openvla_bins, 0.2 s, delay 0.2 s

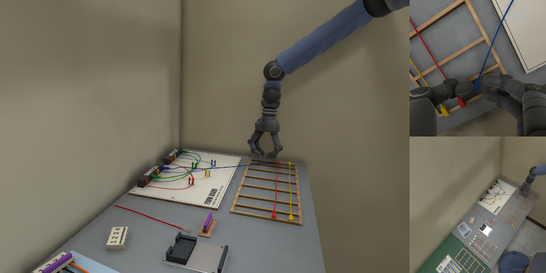R 255 85 1223, -8 98 20, -66 -20 72, 17, tips 0 -20 158, 15 19 160, -15 19 160. Base. Camera 446, 4 -96 -27

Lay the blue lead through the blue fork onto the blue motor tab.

128 132 129 128 128 128 27 128 128 128 128 128 128 128 128 128 128 128 128
